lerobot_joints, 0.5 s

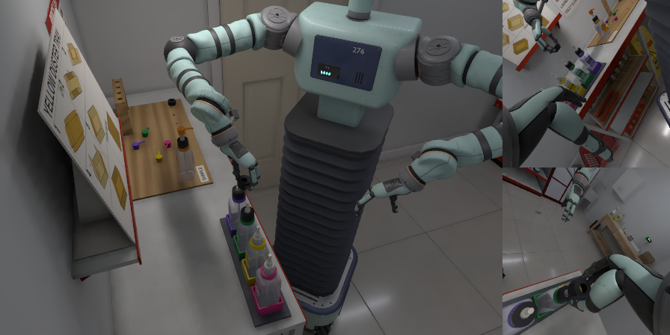R joints 70 55 -67 97 117 -62 -9, 472 -102 258, 1 0 -100, 24 97 0, 28, tips 13 16 104, 18 57 105, 3 55 105. L joints 65 85 -91 131 79 -30 13, 336 210 183, 0 0 -100, -50 87 0, 81, tips 13 10 103, 18 -89 104, 3 -90 105. Torso joints 401. Base. Camera 1065 216 879, -68 -34 -65, -46 89 1
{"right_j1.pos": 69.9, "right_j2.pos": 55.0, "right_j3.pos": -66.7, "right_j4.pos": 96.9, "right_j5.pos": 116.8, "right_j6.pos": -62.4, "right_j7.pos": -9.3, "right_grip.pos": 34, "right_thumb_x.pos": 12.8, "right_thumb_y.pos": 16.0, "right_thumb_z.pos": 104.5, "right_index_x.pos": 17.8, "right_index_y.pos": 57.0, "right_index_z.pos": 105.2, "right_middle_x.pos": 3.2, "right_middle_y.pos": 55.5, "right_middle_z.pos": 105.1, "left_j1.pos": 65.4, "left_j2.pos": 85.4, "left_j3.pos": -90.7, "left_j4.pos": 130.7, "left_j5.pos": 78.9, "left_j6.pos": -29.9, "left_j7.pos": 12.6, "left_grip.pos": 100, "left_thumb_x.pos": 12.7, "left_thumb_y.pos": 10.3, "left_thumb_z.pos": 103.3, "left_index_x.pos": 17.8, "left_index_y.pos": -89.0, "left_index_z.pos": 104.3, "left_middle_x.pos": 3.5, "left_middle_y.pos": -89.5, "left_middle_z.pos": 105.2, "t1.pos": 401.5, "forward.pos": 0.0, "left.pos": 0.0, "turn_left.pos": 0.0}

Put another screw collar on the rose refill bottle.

{"right_j1.pos": 69.6, "right_j2.pos": 55.9, "right_j3.pos": -66.5, "right_j4.pos": 98.0, "right_j5.pos": 116.8, "right_j6.pos": -62.2, "right_j7.pos": -9.3, "right_grip.pos": 16, "right_thumb_x.pos": 13.8, "right_thumb_y.pos": 32.2, "right_thumb_z.pos": 101.4, "right_index_x.pos": 17.4, "right_index_y.pos": 47.4, "right_index_z.pos": 102.4, "right_middle_x.pos": 3.8, "right_middle_y.pos": 50.5, "right_middle_z.pos": 103.6, "left_j1.pos": 65.3, "left_j2.pos": 85.4, "left_j3.pos": -90.3, "left_j4.pos": 131.6, "left_j5.pos": 77.5, "left_j6.pos": -30.5, "left_j7.pos": 14.5, "left_grip.pos": 100, "left_thumb_x.pos": 12.7, "left_thumb_y.pos": 10.3, "left_thumb_z.pos": 103.3, "left_index_x.pos": 17.8, "left_index_y.pos": -89.0, "left_index_z.pos": 104.3, "left_middle_x.pos": 3.5, "left_middle_y.pos": -89.5, "left_middle_z.pos": 105.2, "t1.pos": 401.5, "forward.pos": 91.8, "left.pos": 100.0, "turn_left.pos": 0.1}
